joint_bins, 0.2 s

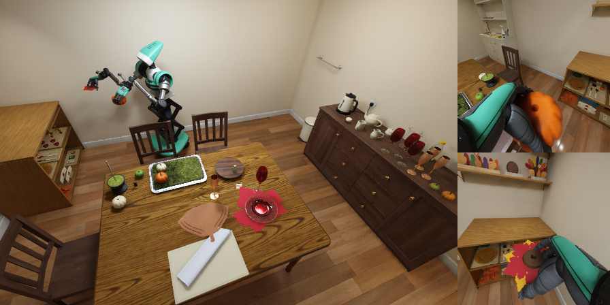R joints 53 13 -20 105 -13 -105 74, 611 -209 403, 54 13 -83, 49 -85 19, 61, tips 14 -5 124, 16 97 126, 6 45 63, -10 43 56, -22 42 51. L joints 54 43 -16 119 46 -102 75, 521 216 430, 27 -46 -84, -86 -51 1, 96, tips 15 19 119, 21 -108 123, 4 -108 125, -13 -105 122, -27 -100 105. Torso joints 295. Base. Camera 1052 2151 1414, -54 -50 -68, -71 70 5

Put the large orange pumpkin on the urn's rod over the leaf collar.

128 128 128 128 128 128 128 122 128 128 128 128 128 128 128 128 128 128 128 128 128 128 128 128 128 127 128 128 128 128 255 128 128 128 128 128 128 128 128 128 128 128 128 128 128 128 128 138 126 130
